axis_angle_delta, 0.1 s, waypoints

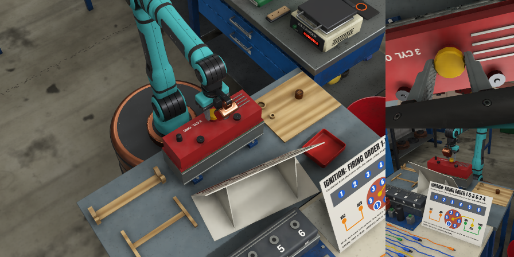R 498 -66 207, 0 0 -100, 4 100 0, 40. Camera 1324 -681 1553, -49 31 -81, 61 79 -7

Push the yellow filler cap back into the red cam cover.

position: 0.0 0.0 0.0; rotation: 0.12 0.99 -0.05 0.3; gripper: 5.2
